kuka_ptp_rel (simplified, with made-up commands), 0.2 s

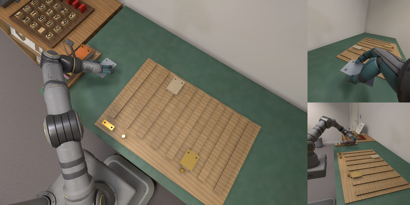R joints -42 49 20 68 110 -90 -10, 503 312 958, 65 0 -76, 12 -99 11, 47, tips 13 7 104, 17 60 105, 4 73 105. Torso joints 512. Base. Camera 247 -90 1702, 30 17 -94, 57 -82 4

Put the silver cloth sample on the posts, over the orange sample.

PTP_REL {A1 0.12, A2 -0.19, A3 0.02, A4 0.27, A5 0.03, A6 0.11, A7 0.06}
GRIP(31.7)
SET_base({forward 0.0, left 50.5, turn_left 0.09})
